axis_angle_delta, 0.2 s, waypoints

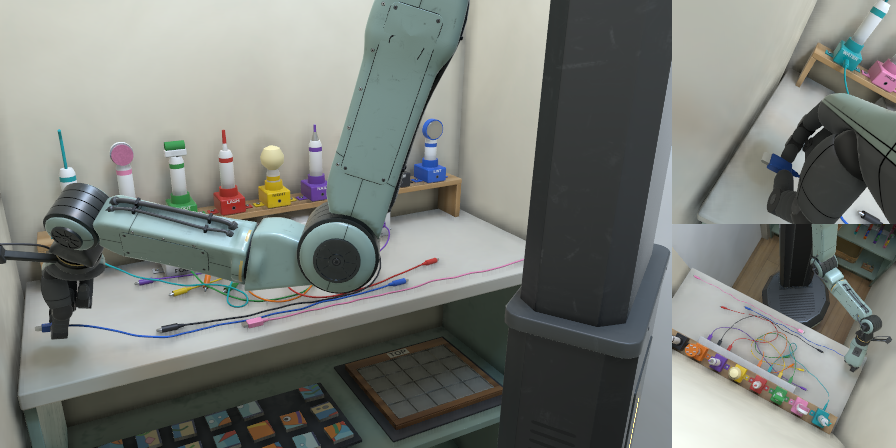R 613 194 58, 10 16 -98, 84 -55 0, 3, tips 22 41 127, 25 70 130, 8 54 76, -14 52 67. Base. Camera -204 632 533, 52 -78 -35, -84 -55 -2

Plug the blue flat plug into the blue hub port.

position: -0.3 -2.7 1.0; rotation: -0.11 0.01 -0.99 4.5; gripper: 0.0; thumb: 0.2 0.9 -0.4; index: 0.2 -1.1 -0.6; middle: 0.0 -0.1 0.0; ring: 0.0 0.0 -0.1
base: 0.0 0.0 0.0
